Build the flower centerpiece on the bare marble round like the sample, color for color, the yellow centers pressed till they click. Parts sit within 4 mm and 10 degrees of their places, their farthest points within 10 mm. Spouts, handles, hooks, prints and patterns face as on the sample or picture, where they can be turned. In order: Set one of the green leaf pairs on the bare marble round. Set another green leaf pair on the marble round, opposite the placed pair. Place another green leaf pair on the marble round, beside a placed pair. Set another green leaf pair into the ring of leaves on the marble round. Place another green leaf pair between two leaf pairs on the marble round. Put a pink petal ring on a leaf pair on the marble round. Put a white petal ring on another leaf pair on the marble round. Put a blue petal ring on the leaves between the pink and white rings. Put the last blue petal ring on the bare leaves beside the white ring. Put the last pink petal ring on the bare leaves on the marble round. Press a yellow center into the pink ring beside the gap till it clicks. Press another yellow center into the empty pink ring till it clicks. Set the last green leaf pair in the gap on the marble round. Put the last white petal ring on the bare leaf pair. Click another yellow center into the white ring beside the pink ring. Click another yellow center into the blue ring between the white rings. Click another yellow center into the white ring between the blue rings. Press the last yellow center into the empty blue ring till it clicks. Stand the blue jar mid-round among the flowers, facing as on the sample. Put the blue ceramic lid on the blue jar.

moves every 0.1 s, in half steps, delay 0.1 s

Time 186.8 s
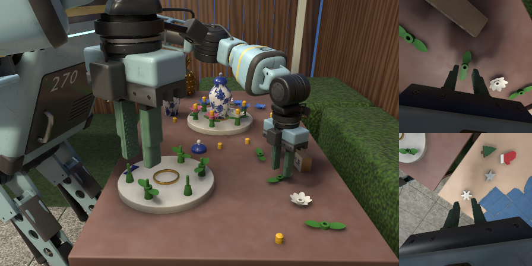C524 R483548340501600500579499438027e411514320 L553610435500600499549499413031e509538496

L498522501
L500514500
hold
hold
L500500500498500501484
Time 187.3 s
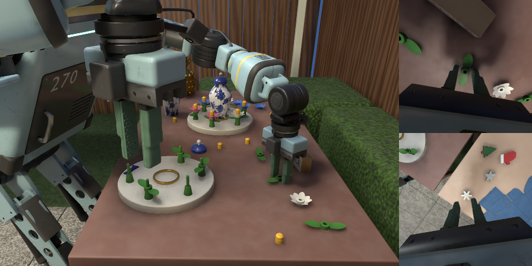C524 R483548340501600500579499438027e411514320 L553615435500600499549499413031e508541495

hold
hold
L500500500501500502495
hold
hold
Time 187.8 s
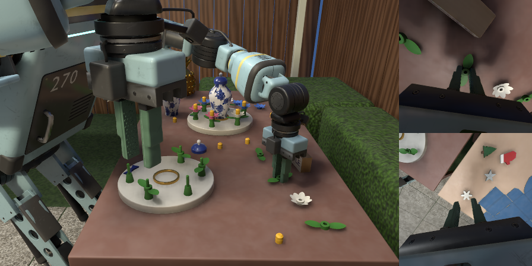C524 R483548340501600500579499438027e411514320 L553615435500600498549499413018e508541495

hold
hold
hold
L497500499
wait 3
L500486500
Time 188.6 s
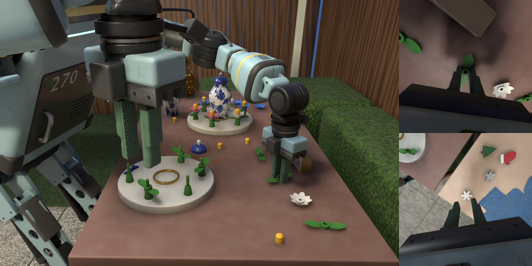C524 R483548340501600500579499438027e411514320 L552615434499600498549499413018e508541495

L496470502
L474460504500506500500
L447458509502510499500e519466557
L426454514502514499500e519462566
L412452517500518500500e516464565
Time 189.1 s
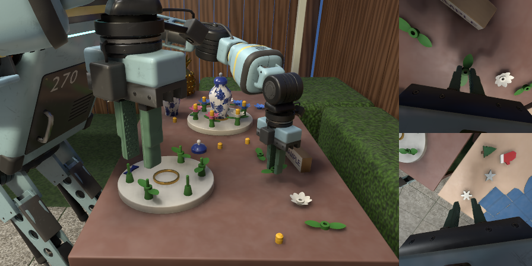C524 R483548340501600500579499438027e411514320 L547607435500600499546499411018e511536502

L403456516501518502500e510470556
L400464515501516502500e507474543
L399470512501516502500e504480531
L396474511501514502500e503484523
L394480509501512502500e502488510
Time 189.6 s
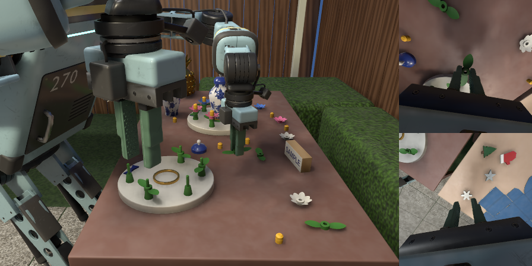C524 R483548340501600500579499438027e411514320 L521596440500600499531499405018e514528516

L394484509501512502500e501490502
L394488509501512502500e500492496
L394490511501510502500
L393496514501508502500
L394500516500508500500
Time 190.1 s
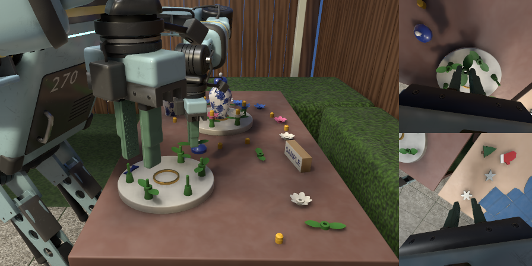C524 R483548340501600500579499438027e411514320 L493593443500600500521500402018e514526516

L397504517500506500500e497506471
L402508519501504502500e494506466
L424514516
L449518513501502502500
L474512506
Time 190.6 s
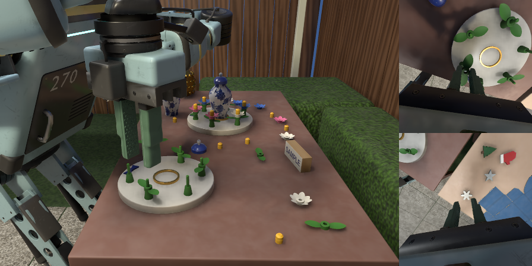C524 R483548340501600500579499438027e411514320 L467594448500600500517500401018e513528509

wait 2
L500500500
hold
L502502499
L503506497
L503508497499500498500
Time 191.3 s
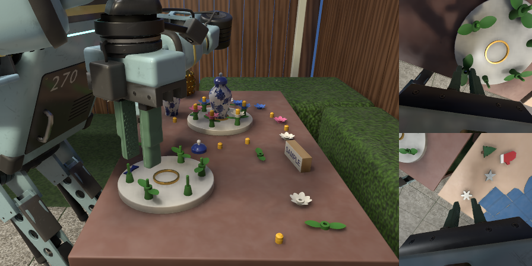C524 R483548340501600500579499438027e411514320 L464596449499600500516500401018e513530508

L502510499
L500512500
L500512500
L500512500
L500512500
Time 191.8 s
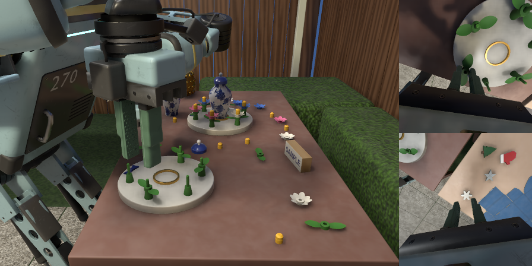C524 R483548340501600500579499438027e411514320 L465599448500600500516500401018e512532507

L500512500
L500512500
L500512500
L500512500
L499510498
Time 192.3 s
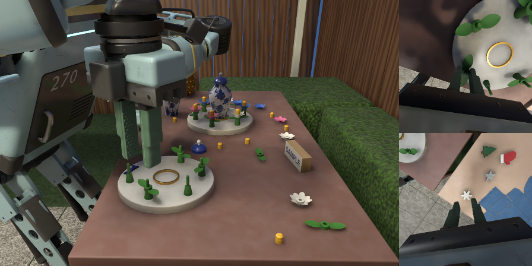C524 R483548340501600500579499438027e411514320 L465602448500600500516500401018e512534507

L499510498
L500512500
L500510500
hold
hold
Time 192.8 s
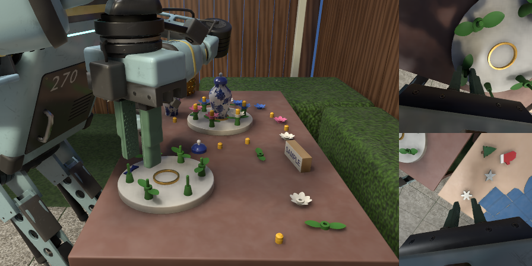C524 R483548340501600500579499438027e411514320 L464605448500600500516500401018e512536507

L500502500500500500510
L500502500500500500509
L500498500
L500476500
L502452499e506464500
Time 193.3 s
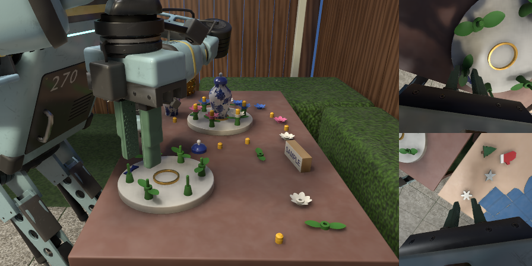C524 R483548340501600500579499438027e411514320 L464605448500600500516500401027e512536507

L511438500500510500500
L521436504500520500505
L536446509500528500500
L550460512500534500500
L560472514501538502500
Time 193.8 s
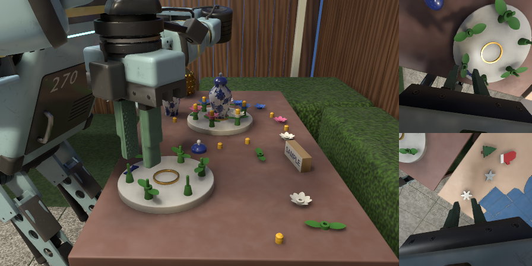C524 R483548340501600500579499438027e411514320 L469590449500600500503500400032e514525511

L563482517501538502500
L567492516500538500500
L568498517499538498500
L568502517499536498500
L568504517500538500500e496494538
